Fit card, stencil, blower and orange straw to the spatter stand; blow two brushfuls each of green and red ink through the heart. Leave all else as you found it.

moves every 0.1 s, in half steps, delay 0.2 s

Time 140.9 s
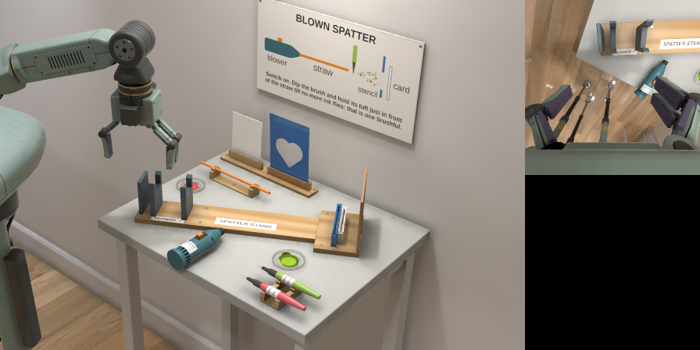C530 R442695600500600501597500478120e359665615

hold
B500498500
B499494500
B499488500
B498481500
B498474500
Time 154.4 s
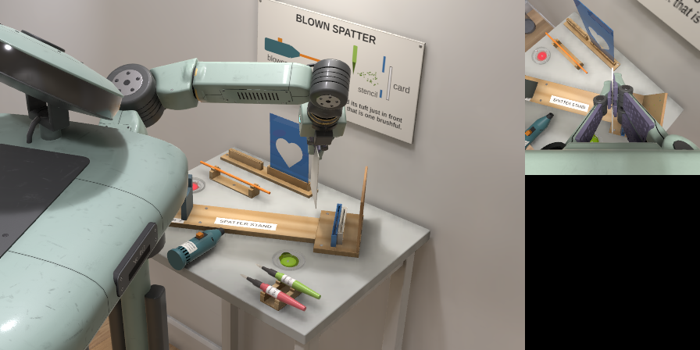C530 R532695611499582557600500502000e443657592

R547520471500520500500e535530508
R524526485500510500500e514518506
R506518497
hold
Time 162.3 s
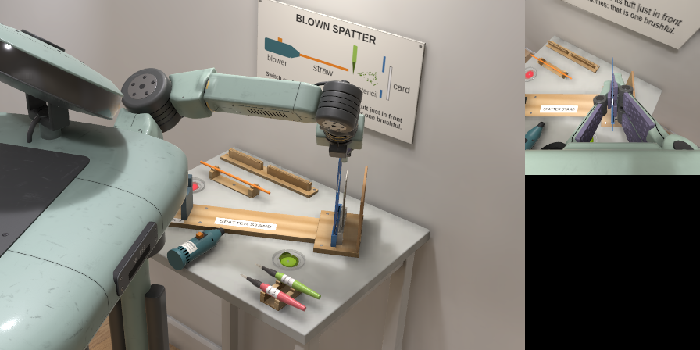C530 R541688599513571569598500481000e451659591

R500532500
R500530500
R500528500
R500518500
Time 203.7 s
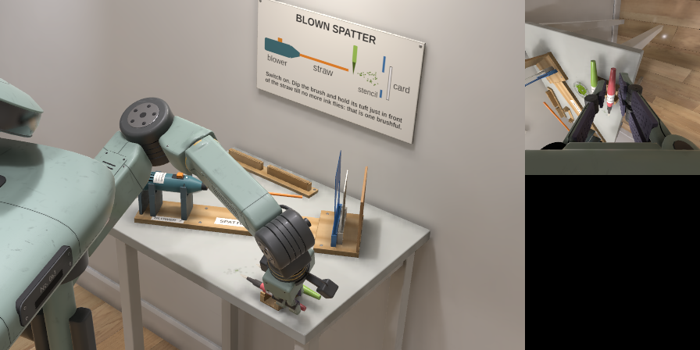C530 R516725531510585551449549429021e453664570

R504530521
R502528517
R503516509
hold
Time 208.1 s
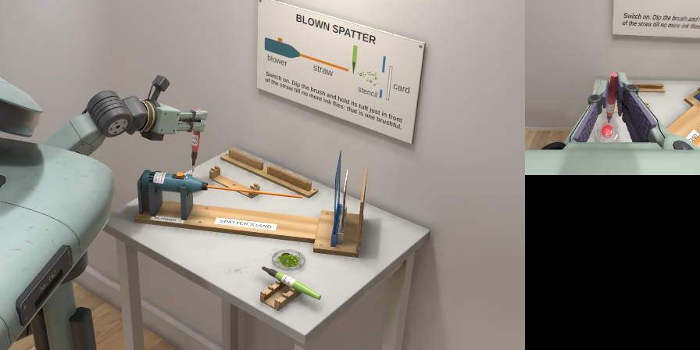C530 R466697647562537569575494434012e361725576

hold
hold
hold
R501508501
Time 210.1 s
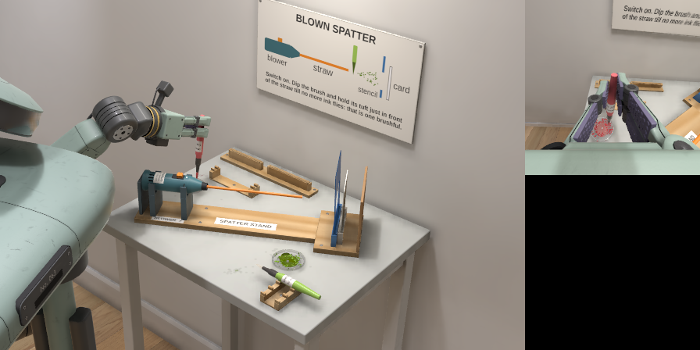C530 R470697643561541568576493436012e362727576

R589446423493500513500
R589454425491502511500
R595464428491502511500
R602472427491502511500
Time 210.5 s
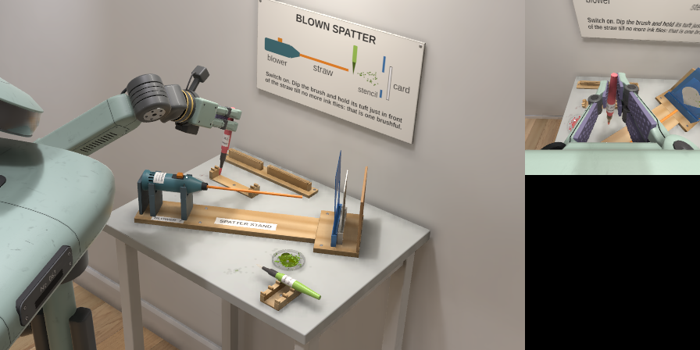C530 R487686628557550565576497436012e375708586

R606488431493500510500
R607502436494500508500
R612518443496502507500
R607528450496502504500
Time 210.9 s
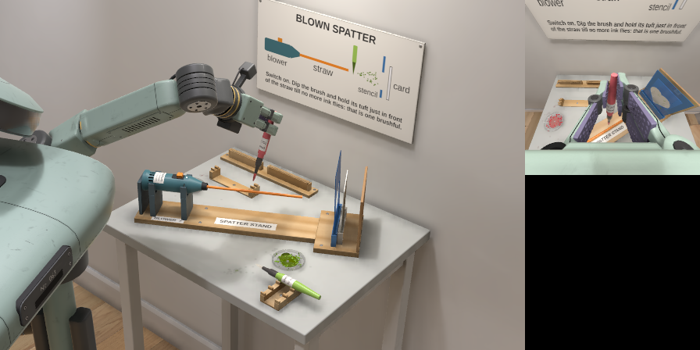C530 R509681613553558562576499435012e396692591

R594534465497502503500
R571530484
R542520512
R519510532
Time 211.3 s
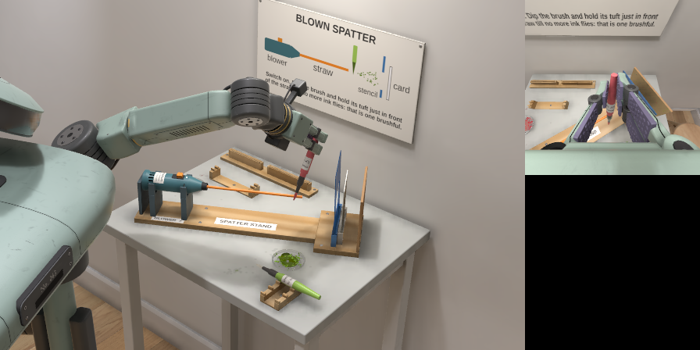C530 R530687604551561560576500435012e417686590

R505504528
R500502511500500500500
hold
hold
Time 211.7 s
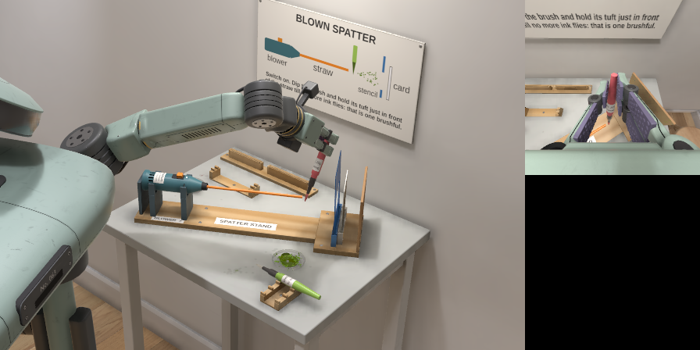C530 R534689608552561560576500435012e421687590

hold
hold
hold
hold
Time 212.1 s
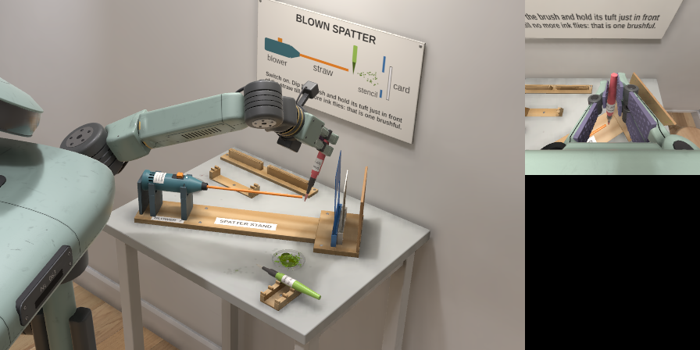C530 R534689608552561560576500435012e421687590

hold
hold
hold
hold
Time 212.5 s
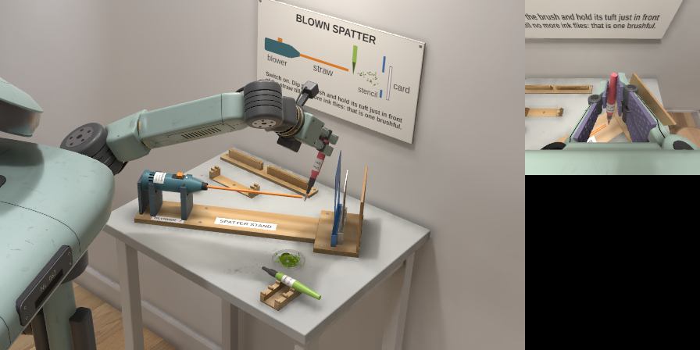C530 R534689608552561560576500435012e421687590

hold
hold
hold
R492496480
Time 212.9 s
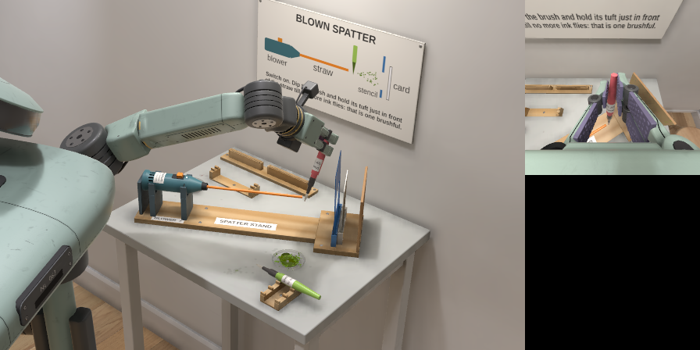C530 R534689608552561560576500435012e421687590

R481490466
R462474481503500497500
R446460510503498494500
R423456538504498493500e428508506
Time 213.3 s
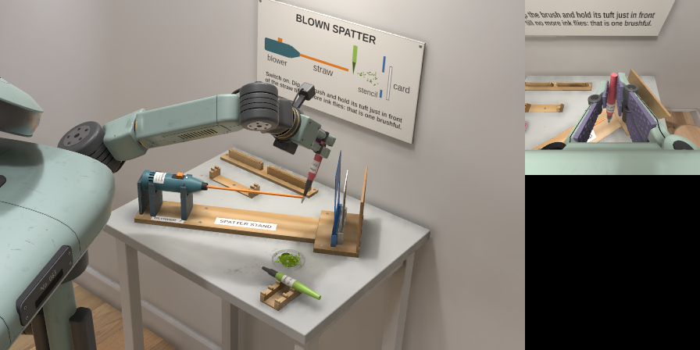C530 R531687604552561560576500435012e420686590

R408458552506500492500e411522505
R401472562507500490500
R398488567506498489500
R398508570506498489500
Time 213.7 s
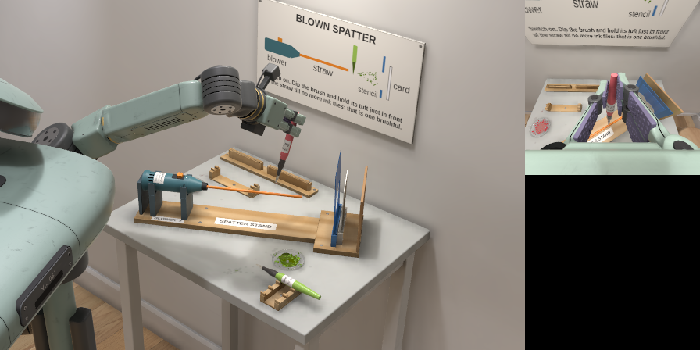C530 R514678612555555563576498435012e406688591

R401522570507500490500
R405534569507500490500
R408544569507498490500
R411556569507498490500
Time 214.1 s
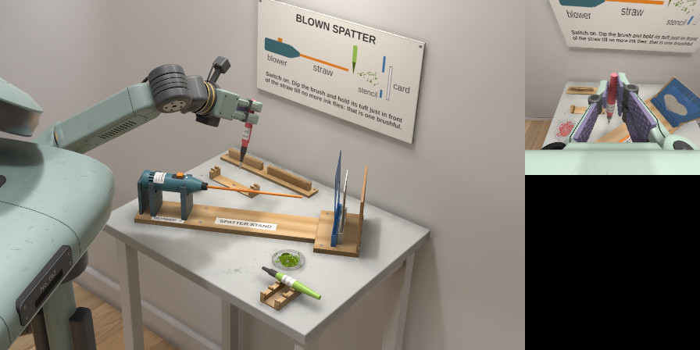C530 R493681626559548565576495435012e384699589

R417560563506498492500
R419564563504498493500
R430564557504500493500
R450552543504500496500
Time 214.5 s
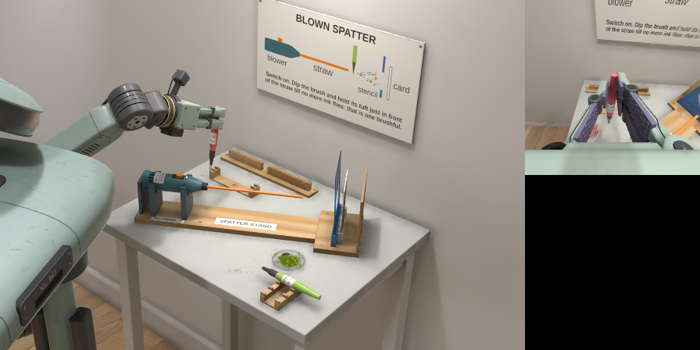C530 R477690639561541568576493436012e367717581

R470542526503498497500
R486534511
R497530503
R500518500
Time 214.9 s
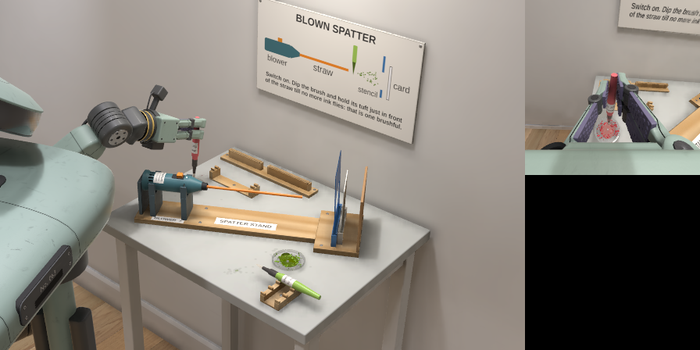C530 R466702648562537569576492436012e360730574

hold
hold
hold
hold
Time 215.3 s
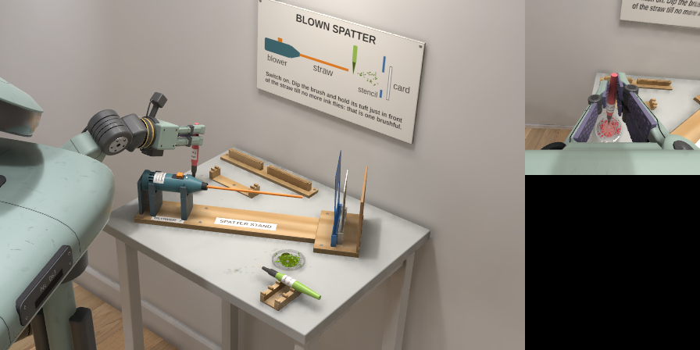C530 R465706648562537570577492436012e360733572

R506480494
R514458486499502501500
R533444465496502507500
R555440445493502510500
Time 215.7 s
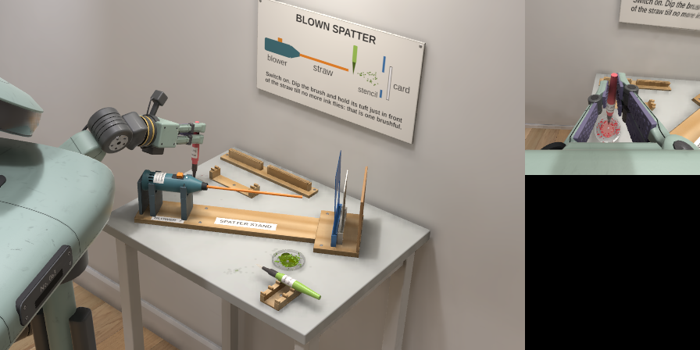C530 R466703648562537569576492436012e360732573

R571442432493500513500
R581442425493500513500
R589444423493500513500
R592452423490502513500
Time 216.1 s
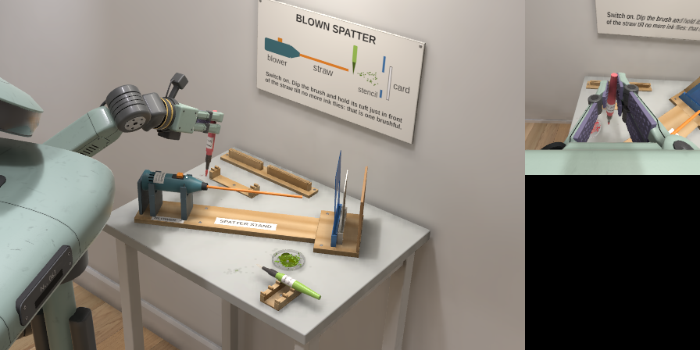C530 R478691636559545567576495436012e366718581

R598464426491502511500
R599474430493502510500
R606488431493502510500
R609500434494502508500
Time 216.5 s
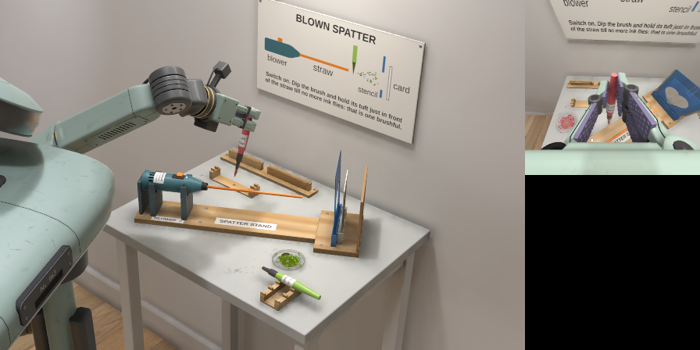C530 R497682620556554563576498435012e384698589

R613518442496500507500
R609528451497500506500
R591534465
R570532483499502501500
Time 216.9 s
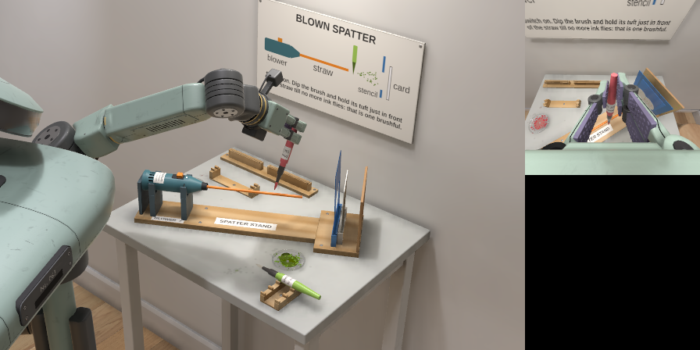C530 R520683607552560561576500435012e407687591

R542520512
R522508532
R508502526
R501502510500500500500
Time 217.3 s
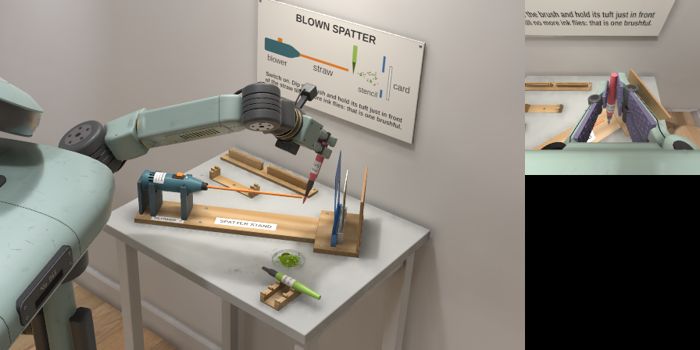C530 R533688606551561560576500435012e420686590

hold
hold
hold
hold
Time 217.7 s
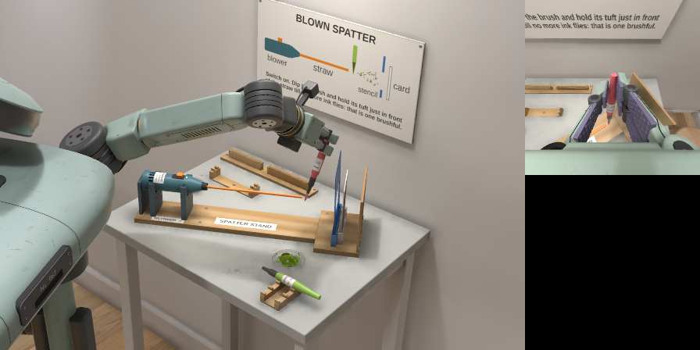C530 R534689608552561560576500435012e421686590

hold
hold
hold
hold
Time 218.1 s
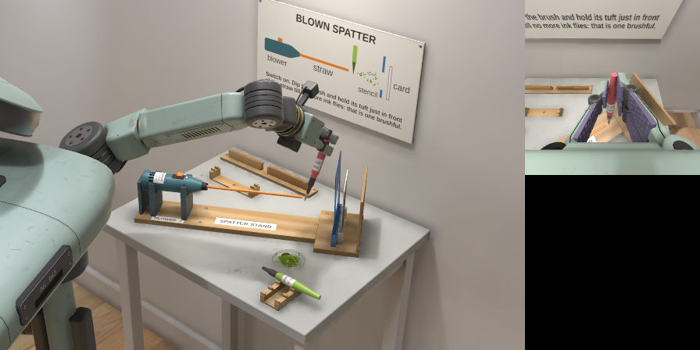C530 R534689608552561560576500435012e421686590

hold
hold
hold
hold
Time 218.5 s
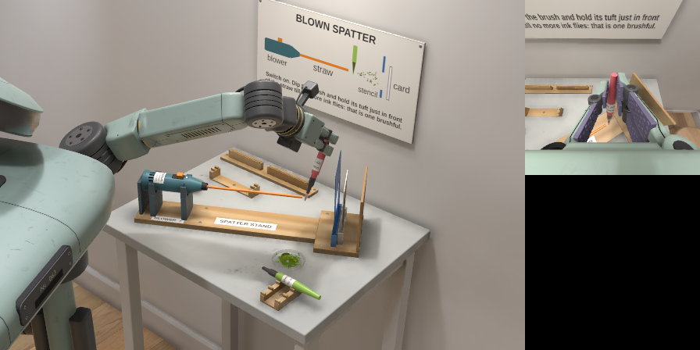C530 R534689608552561560576500435012e421686590

hold
R493504476500504506500
R484512449503510514500
R473524426508522526500
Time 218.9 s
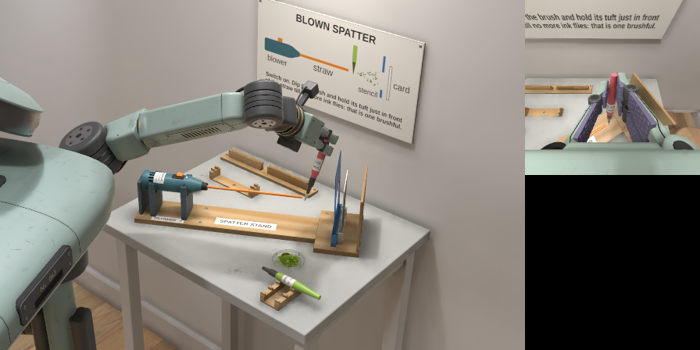C530 R534689608552561560576500435012e421686590

R468536414511532537500e497488497
R465544409510536545500
R467546407510536548500
R468546406513538548500
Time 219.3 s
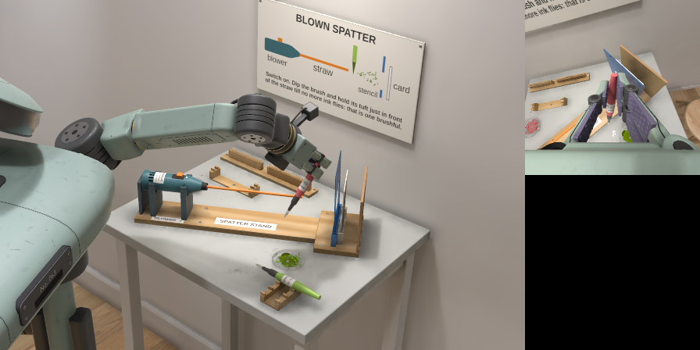C530 R528694592548568555561519423012e419684590

R472546405512538547500
R475550405510540548500
R478550408510538548500
R481550405513538548500e561480480
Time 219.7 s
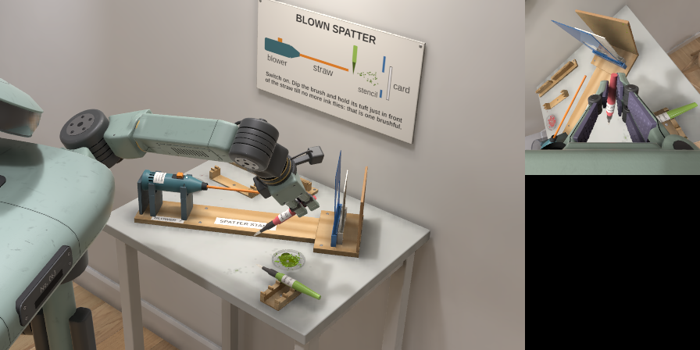C530 R522704572538578550528542414012e422679588

R485550406513538548500e573484475
R489552408512538547500e576482469
R492552411512538547500e572460456
R495550416510536543500e572460451
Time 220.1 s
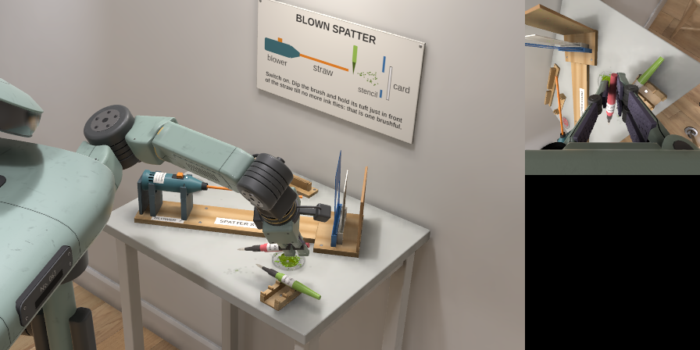C530 R518714555525583549492552415012e434674583

R500544431508530537500
R501542452505520526500
R500536477501510513500
R499530493
